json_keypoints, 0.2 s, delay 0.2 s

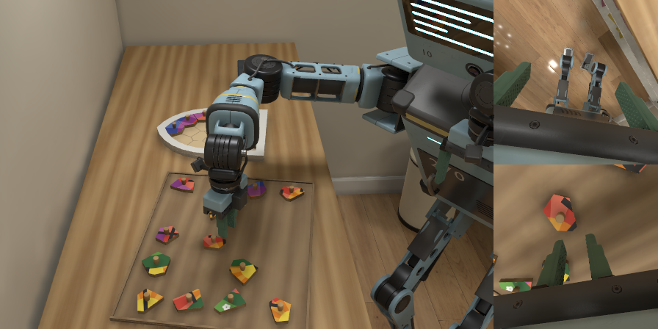R 585 -300 65, 0 1 -100, -94 -33 0, 27. L 350 107 290, 0 0 -100, 0 -100 0, 110. Base. Camera 1142 413 915, -52 -61 -60, -75 66 -1
{"right": {"points": [585.0, -300.4, 184.9, 607.0, -291.9, 64.9, 562.9, -307.5, 64.9]}, "left": {"points": [349.6, 106.8, 409.6, 349.7, 41.8, 289.6, 349.6, 171.8, 289.6]}, "base": [0.0, 0.0, 0.000]}

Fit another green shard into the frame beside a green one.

{"right": {"points": [645.6, -220.1, 185.3, 669.2, -214.9, 65.4, 623.3, -224.2, 65.1]}, "left": {"points": [349.7, 107.1, 409.3, 349.8, 42.0, 289.4, 349.7, 172.0, 289.2]}}
